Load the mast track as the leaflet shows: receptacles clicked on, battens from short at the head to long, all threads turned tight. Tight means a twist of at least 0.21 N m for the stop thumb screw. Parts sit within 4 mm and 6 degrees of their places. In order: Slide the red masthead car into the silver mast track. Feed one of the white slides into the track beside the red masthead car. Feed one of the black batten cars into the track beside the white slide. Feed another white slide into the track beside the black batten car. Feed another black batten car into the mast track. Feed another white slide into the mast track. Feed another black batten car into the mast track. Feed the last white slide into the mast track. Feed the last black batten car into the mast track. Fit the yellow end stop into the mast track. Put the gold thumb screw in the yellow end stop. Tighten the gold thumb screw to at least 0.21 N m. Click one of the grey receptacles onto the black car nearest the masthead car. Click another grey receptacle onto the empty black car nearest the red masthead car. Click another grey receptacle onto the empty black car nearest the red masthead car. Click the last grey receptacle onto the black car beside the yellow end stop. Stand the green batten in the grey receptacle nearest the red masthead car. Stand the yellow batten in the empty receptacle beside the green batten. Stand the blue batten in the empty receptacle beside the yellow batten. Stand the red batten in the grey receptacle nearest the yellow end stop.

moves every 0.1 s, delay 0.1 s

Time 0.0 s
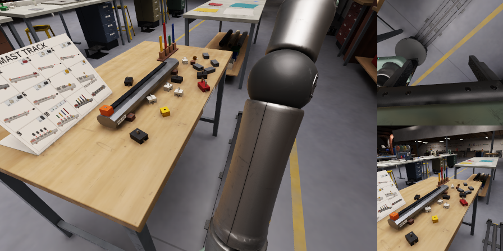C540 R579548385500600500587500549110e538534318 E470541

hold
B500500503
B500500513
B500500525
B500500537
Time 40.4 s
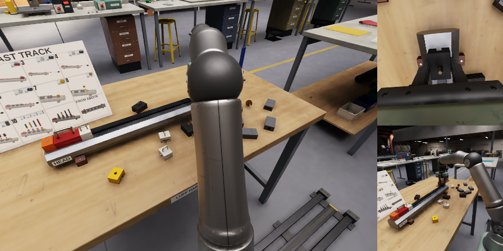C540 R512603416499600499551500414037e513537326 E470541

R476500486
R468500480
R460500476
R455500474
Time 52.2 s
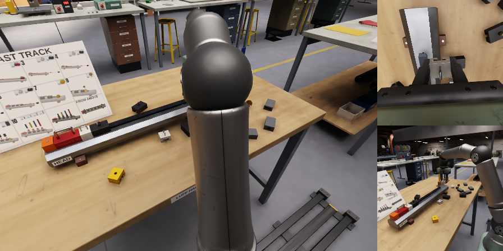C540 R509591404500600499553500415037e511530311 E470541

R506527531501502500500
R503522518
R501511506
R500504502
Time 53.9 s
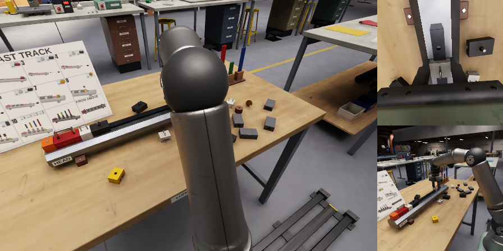C540 R486603401500600500551500414037e503531312 E470541

R454499472
R454500473
R454500473
R455500473
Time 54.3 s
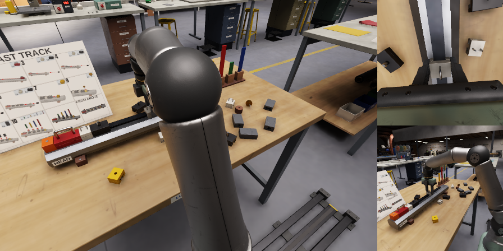C540 R465603388500600500551500414037e499529306 E470541

R456499474
R460500476
R465500479
R477500486
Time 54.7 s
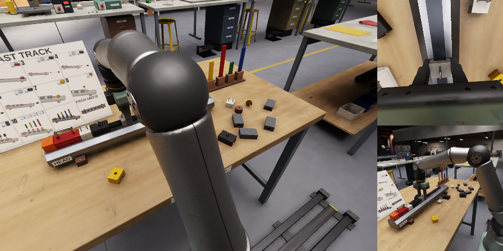C540 R446603377500600500551500414037e495529302 E470541

R488500493
hold
hold
hold
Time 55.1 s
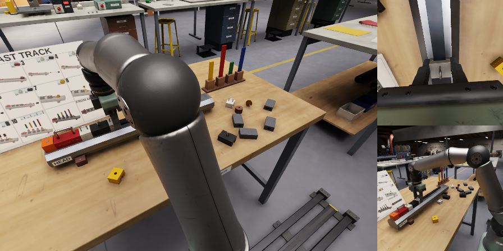C540 R439603373500600500551500414037e493530301 E470541

R500500500500500500519
hold
hold
hold
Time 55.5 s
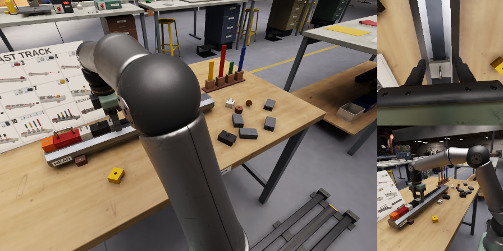C540 R439603373500600500551500414056e493530301 E470541

R500496500
R501490500500499500500
R505481505500496500504
R511472514500491500500
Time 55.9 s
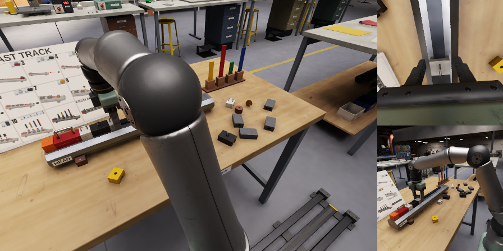C540 R440600373500600500552500415056e493529301 E470541

R516473528500487500500
R517481543500484500500
R515493555500482500500
R512503561500482500500
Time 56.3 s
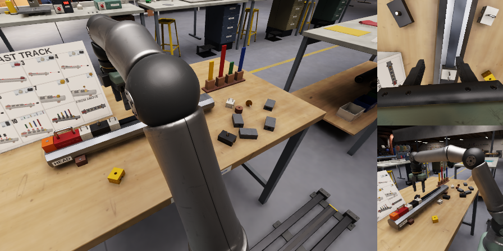C540 R446589388500600500569500427060e493532307 E470541

R507513559500484500500
R503522554500487500500
R500525543500491500500
R498522528500495500500
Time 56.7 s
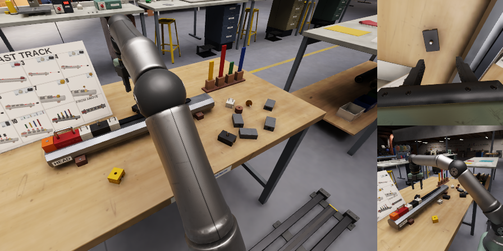C540 R449596412500600500583500444060e488546329 E470541

R498513513
R499505505
R500501501501500500500
hold
